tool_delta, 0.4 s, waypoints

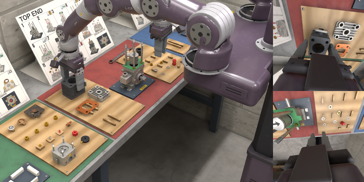R 110 775 1316, -1 100 -1, 51 1 86, 25. L -231 850 1197, 0 100 0, 76 0 -65, 73. Base. Camera 1771, 1 59 80, 100 -2 0

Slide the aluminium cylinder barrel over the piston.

R489596552499500490500 L500500500501500500473 B500500500
